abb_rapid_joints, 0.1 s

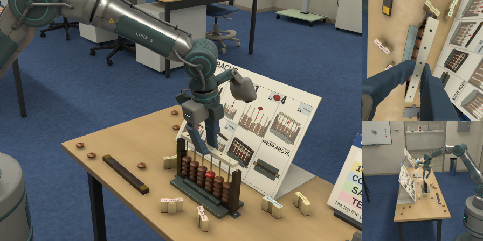R joints 32 35 81 9 57 43, 601 -325 152, 18 4 -98, 97 17 18, 19. Torso joints 46. Base. Camera 54 -1127 709, 44 78 -45, 87 -49 1
MoveAbsJ [32.4,34.7,80.6,8.6,57.1,43.5], vmax, fine, tool0;
g_MoveTo 18.5;
Set_torso [46.5];
Set_base [0.0,0.0,0.0];

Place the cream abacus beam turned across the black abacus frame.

MoveAbsJ [32.4,35.3,81.2,8.7,55.9,43.2], vmax, fine, tool0;
g_MoveTo 8.1;
Set_base [0.1,-0.2,0.0];
